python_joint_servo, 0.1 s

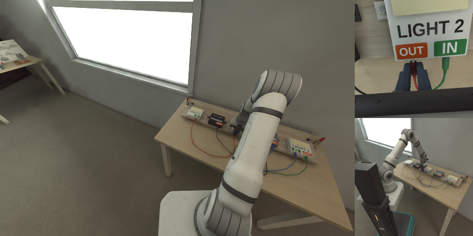R joints 30 42 101 -1 37 0, 537 -273 861, 0 -1 -100, -49 -87 1, 11. Torso joints 516. Base. Camera 6 148 1551, 71 -2 -70, -2 -100 0
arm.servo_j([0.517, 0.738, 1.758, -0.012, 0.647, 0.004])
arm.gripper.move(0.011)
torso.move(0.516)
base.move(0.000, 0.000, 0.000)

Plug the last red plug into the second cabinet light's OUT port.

arm.servo_j([0.518, 0.751, 1.734, -0.012, 0.657, 0.004])
arm.gripper.move(0.000)
